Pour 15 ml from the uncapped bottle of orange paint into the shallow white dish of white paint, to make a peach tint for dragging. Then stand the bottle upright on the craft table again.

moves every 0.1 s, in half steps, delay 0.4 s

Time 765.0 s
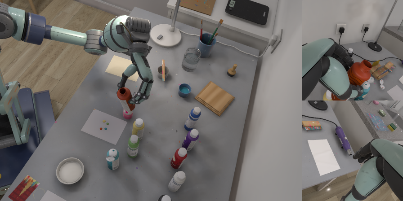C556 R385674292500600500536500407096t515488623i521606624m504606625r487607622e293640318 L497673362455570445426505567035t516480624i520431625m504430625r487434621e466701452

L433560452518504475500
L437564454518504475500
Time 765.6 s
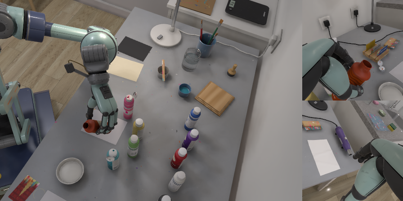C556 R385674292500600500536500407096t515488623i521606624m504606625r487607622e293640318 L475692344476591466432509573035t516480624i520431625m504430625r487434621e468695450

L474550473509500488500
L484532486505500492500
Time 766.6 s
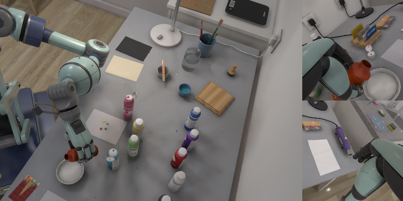C556 R385674292500600500536500407096t515488623i521606624m504606625r487607622e293640318 L464712331494598479435512575035t516480624i520430625m504430625r488434621e466702437

hold
hold
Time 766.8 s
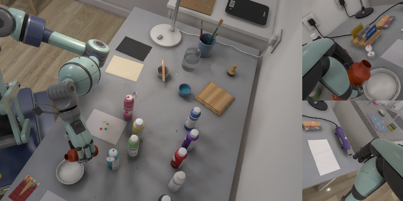C556 R385674292500600500536500407096t515488623i521606624m504606625r487607622e293640318 L464712331494598479435512575035t516480624i521430625m504430625r488434621e466702437

L499498503504500495500
L498500501510500489500
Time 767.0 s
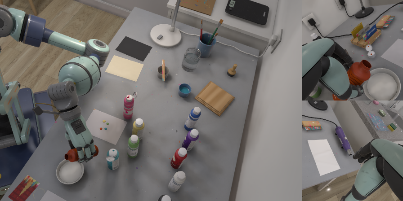C556 R385674292500600500536500407096t515488623i521606624m504606625r487607622e293640318 L464712332494598479435512575035t516480624i521430625m504430625r488434621e466702437

L497502499515500482500
L496504498516500476500
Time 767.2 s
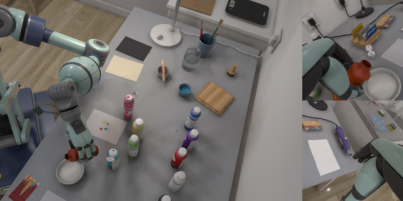C556 R385674292500600500536500407096t515488623i521606624m504606625r487607622e293640318 L464712332494598479435512575035t516480624i521430625m504430625r488434621e466702437

L495504496518500472500
L493506497520500471500
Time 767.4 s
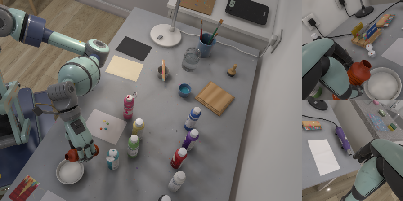C556 R385674292500600500536500407096t515488623i521606624m504606625r487607622e293640318 L464712332498598483436512576035t516480624i521430625m504430625r488434621e466702435

L496506498520500471500
L495506496520500471500
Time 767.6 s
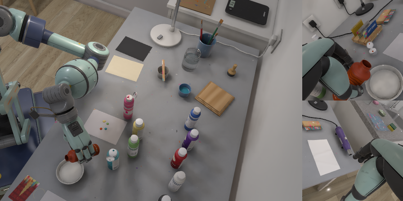C556 R385674292500600500536500407096t515488623i521606624m504606625r487607622e293640318 L464713331506599489437513576035t516480624i521430625m504430625r488434621e466702431

L495506496520500471500
L493508497521500473500
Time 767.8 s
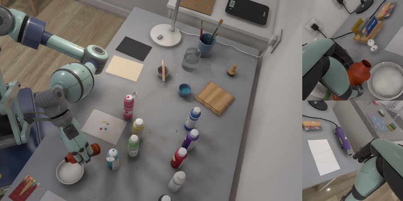C556 R385674292500600500536500407096t515488623i521606624m504606625r487607622e293640318 L464714331517599496438513577035t516480624i521430625m504430625r488434621e465702426

L493508497521500473500
L495506496520500471500
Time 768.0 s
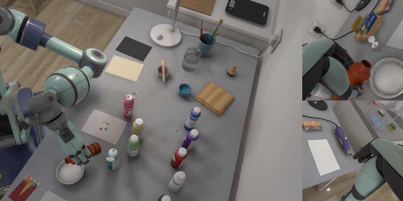C556 R385674292500600500536500407096t515488623i521606624m504606625r487607622e293640318 L464715331527596504439514578035t516480624i521430625m504430625r488434621e465702422

L496506498518500472500
L496508498518500475500
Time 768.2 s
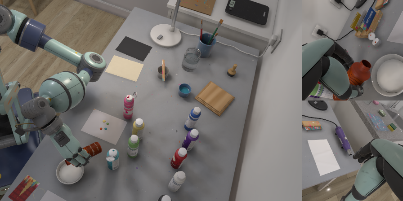C556 R385674292500600500536500407096t515488623i521606624m504606625r487607622e293640318 L464716330537592511441514579035t516480624i521430625m504430625r488434621e464702418

L496508498515500479500
L496504498513500483500
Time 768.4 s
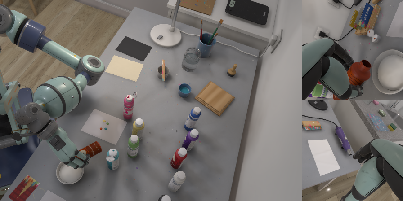C556 R385674292500600500536500407096t515488623i521606624m504606625r487607622e293640318 L464716330546587518442514580035t516480624i521430625m504430625r488434621e462702414

L497504499511500487500
L498502501507500489500
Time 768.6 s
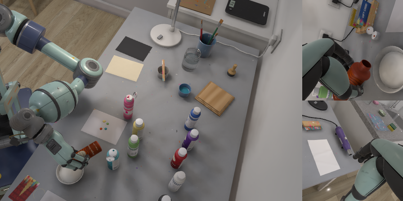C556 R385674292500600500536500407096t515488623i521606624m504606625r487607622e293640318 L464717330554581524444514581035t516480624i521430625m504430625r488434621e461702410

L498500501505500492500
L498500501504500495500
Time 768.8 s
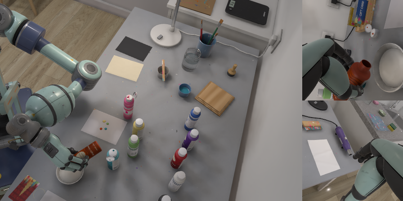C556 R385674292500600500536500407096t515488623i521606624m504606625r487607622e293640318 L464718329559576528444513582035t516480624i521430625m504430625r488434621e460702408

hold
hold
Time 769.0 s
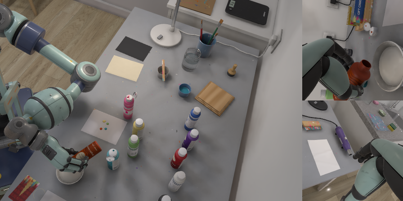C556 R385674292500600500536500407096t515488623i521606624m504606625r487607622e293640318 L464718329562572530445513582035t516480624i521430625m504430625r488434621e460702407

hold
hold
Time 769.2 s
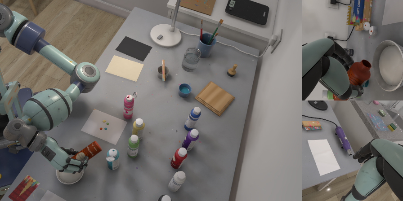C556 R385674292500600500536500407096t515488623i521606624m504606625r487607622e293640318 L464718329564570531445513583035t516480624i521430625m504430625r488434621e460702406

hold
hold
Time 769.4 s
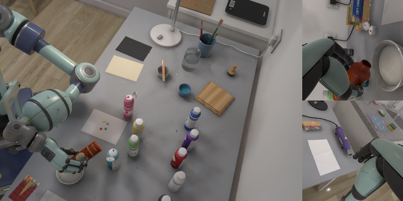C556 R385674292500600500536500407096t515488623i521606624m504606625r487607622e293640318 L464718329564570531445513583035t516480624i521430625m504430625r488434621e459702406

hold
hold
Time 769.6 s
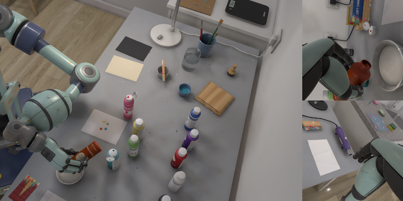C556 R385674292500600500536500407096t515488623i521606624m504606625r487607622e293640318 L464718329564570531445513583035t516480624i521430625m504430625r488434621e460702406

hold
hold
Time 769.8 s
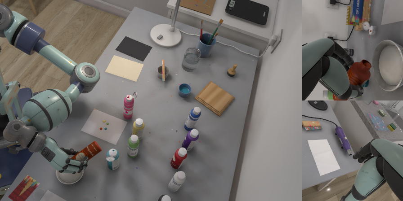C556 R385674292500600500536500407096t515488623i521606624m504606625r487607622e293640318 L464718329564570531445513583035t516480624i521430625m504430625r488434621e460702406

hold
hold
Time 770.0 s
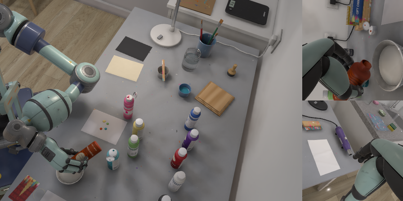C556 R385674292500600500536500407096t515488623i521606624m504606625r487607622e293640318 L464718329564570531445513583035t516480624i521430625m504430625r488434621e460702406

hold
hold
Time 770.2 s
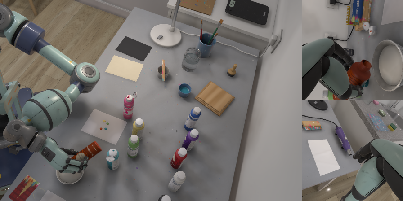C556 R385674292500600500536500407096t515488623i521606624m504606625r487607622e293640318 L464718329564570531445513583035t516480624i521430625m504430625r488434621e460702406

hold
L498496504501500497500
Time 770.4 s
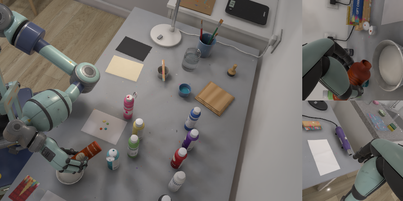C556 R385674292500600500536500407096t515488623i521606624m504606625r487607622e293640318 L464718329564570531445513583035t516480624i521430625m504430625r488434621e460702406

L494494501499502487500
L491494501498504478500
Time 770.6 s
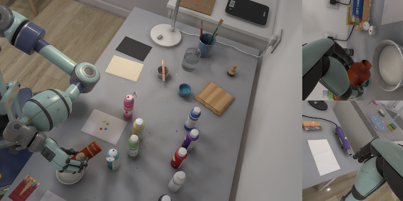C556 R385674292500600500536500407096t515488623i521606624m504606625r487607622e293640318 L464718329564570531445513583035t516480624i521430625m504430625r488434621e460702406

L494496501501504483500
hold
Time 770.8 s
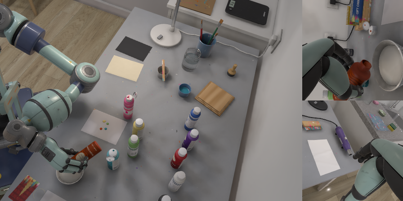C556 R385674292500600500536500407096t515488623i521606624m504606625r487607622e293640318 L464718329564570532445513583035t516480624i521430625m504430625r488434621e460702406

hold
hold
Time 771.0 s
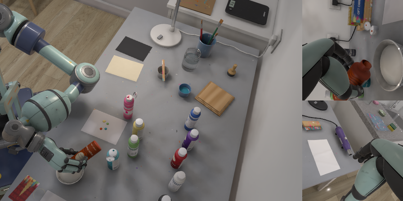C556 R385674292500600500536500407096t515488623i521606624m504606625r487607622e293640318 L463718329570565530448518583035t516480624i521430625m504430625r488435621e459703406

hold
L498496501
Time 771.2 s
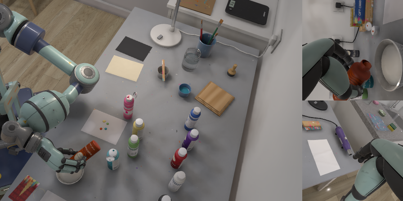C556 R385674292500600500536500407096t515488623i521606624m504606625r487607622e293640318 L463718329572562530449519584035t516480624i521430625m504430625r488435621e459702406

hold
L498496501
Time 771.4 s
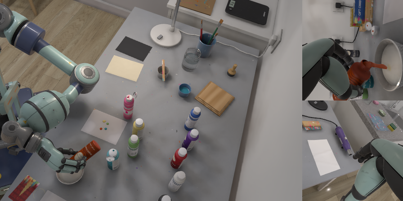C556 R385674292500600500536500407096t515488623i521606624m504606625r487607622e293640318 L463718329572562530449519584035t516480624i521430625m504430625r488435621e459702406

hold
hold
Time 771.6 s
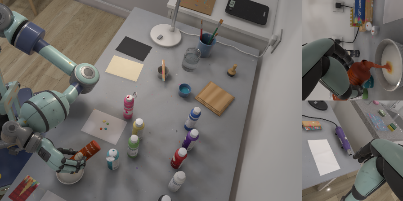C556 R385674292500600500536500407096t515488623i521606624m504606625r487607622e293640318 L463717329572562530449519584035t516480624i521430625m504430625r488435621e459702406

hold
hold
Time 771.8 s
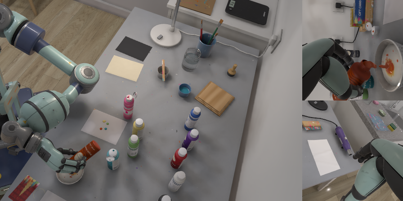C556 R385674292500600500536500407096t515488623i521606624m504606625r487607622e293640318 L463717329572562530449519584035t516480624i521430625m504430625r488435621e459702405

hold
hold
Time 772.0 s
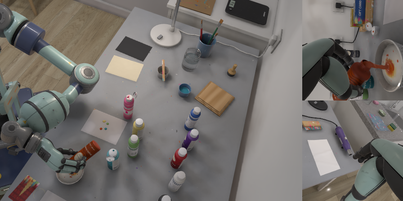C556 R385674292500600500536500407096t515488623i521606624m504606625r487607622e293640318 L463717329572562530449519584035t516480624i521430625m504430625r488435621e459702405

hold
hold
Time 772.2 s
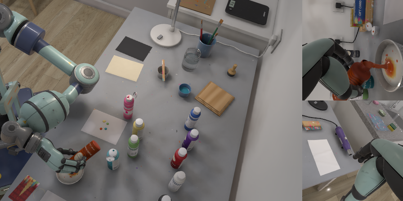C556 R385674292500600500536500407096t515488623i521606624m504606625r487607622e293640318 L463717329572562530449519584035t516480624i521430625m504430625r488435621e459702405

hold
hold
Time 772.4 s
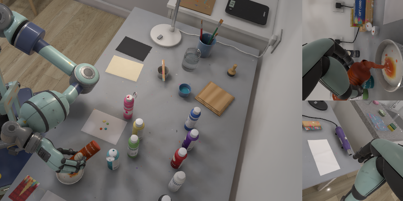C556 R385674292500600500536500407096t515488623i521606624m504606625r487607622e293640318 L463717329572562530449519584035t516480624i521430625m504430625r488435621e459702405

hold
hold
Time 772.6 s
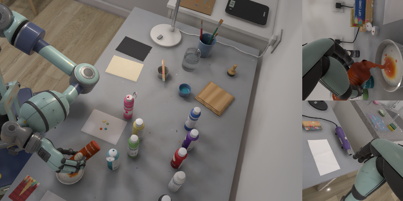C556 R385674292500600500536500407096t515488623i521606624m504606625r487607622e293640318 L463717329572562530449519584035t516480624i521430625m504430625r488435621e459702405

L499498503494500506500
L499496503489500513500e501500502
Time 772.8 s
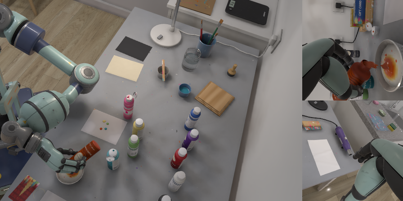C556 R385674292500600500536500407096t515488623i521606624m504606625r487607622e293640318 L463717329572562530449519584035t516480624i521430625m504430625r488435621e459702405

L500494504483500522500
L503492505480500529500
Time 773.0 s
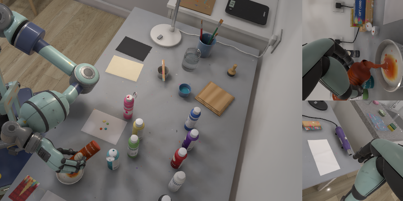C556 R385674292500600500536500407096t515488623i521606624m504606625r487607622e293640318 L463717329572562530449519584035t516480624i521430625m504430625r488435621e459702405

L503494505479500531500
L503494505479500531500
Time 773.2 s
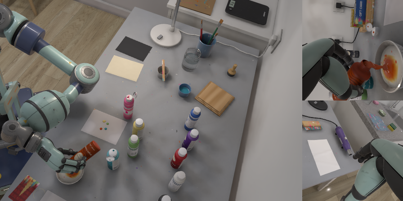C556 R385674292500600500536500407096t515488623i521606624m504606625r487607622e293640318 L463717328569567528448519583035t516480624i521430625m504430625r488435621e460702407

L503492505478500532500
L504488507478500532500
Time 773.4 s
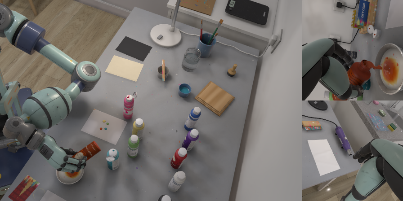C556 R385674292500600500536500407096t515488623i521606624m504606625r487607622e293640318 L463717328562576522446520582035t516480624i521430625m504430625r488435621e461702409

L502488508478500532500
L504486507478500530500e508498525
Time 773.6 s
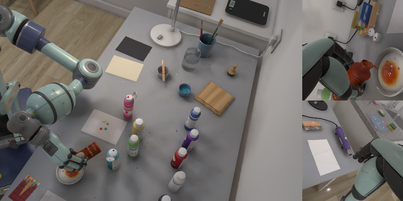C556 R385674292500600500536500407096t515488623i521606624m504606625r487607622e293640318 L463717328552584516444520580035t516480624i521430625m504430625r488435621e462703413

L503486505478500530500
L503484505478502532500
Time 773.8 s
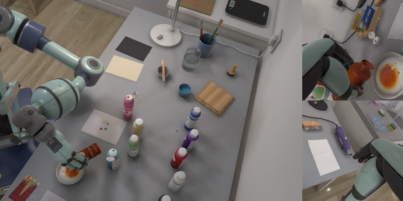C556 R385674292500600500536500407096t515488623i521606624m504606625r487607622e293640318 L463716329541591509441519579035t516480624i521430625m504430625r488435621e463703417

L504484507478502532500
L505484509478500530500
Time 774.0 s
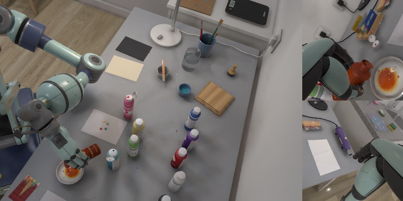C556 R385674292500600500536500407096t515488623i521606624m504606625r487607622e293640318 L464715329531595501439519577035t516480624i521430625m504430625r488435621e464702421

L503486510478500530500
L502486511478500532500
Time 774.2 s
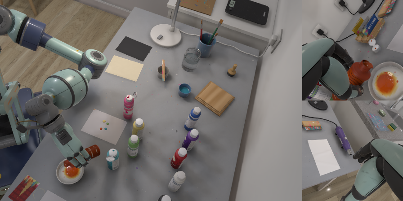C556 R385674292500600500536500407096t515488623i521606624m504606625r487607622e293640318 L463714329519598493438518576035t516480624i521430625m504430625r488435621e465702425

L501488518478498532500
L499490526477494531500
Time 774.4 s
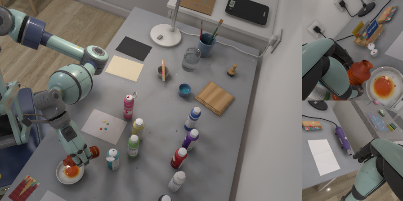C556 R385674292500600500536500407096t515488623i521606624m504606625r487607622e293640318 L464713329508599485436517575035t516480624i521430625m504430625r488435621e466702430

L495492534478492530500
L493494539477490528500
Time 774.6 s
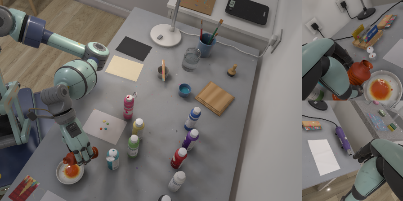C556 R385674292500600500536500407096t515488623i521606624m504606625r487607622e293640318 L463711329496597477434515574035t516480624i521430625m504430625r488435621e467701435

L491496543477490528500e487514555
L489500544477490528500e476534550
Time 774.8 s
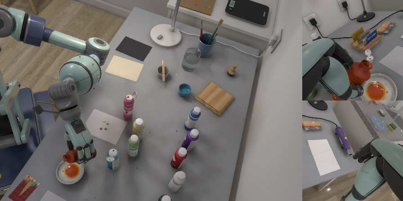C556 R385674292500600500536500407096t515488623i521606624m504606625r487607622e293640318 L463710331485594468431514571035t516480624i521430625m504430625r488435621e467701442

L489502544475488529500e466554544
L489502544474488527500
